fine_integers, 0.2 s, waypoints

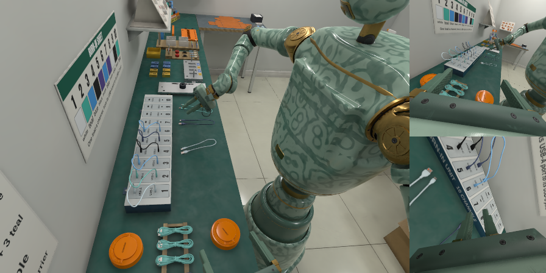R 441 -332 137, 78 -3 -63, 61 -21 77, 23. L 408 312 227, 22 -95 -20, -97 -23 -1, 110. Base. Camera 532 495 717, -17 -73 -66, -99 15 9
44110,-33185,13733,18862,15038,8747,2293,40834,31207,22734,15405,-12330,12610,11000,0,0,0

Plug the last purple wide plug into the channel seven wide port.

43417,-34406,13779,15557,17433,7267,2293,40825,31216,22729,15408,-12331,12608,11000,0,0,1
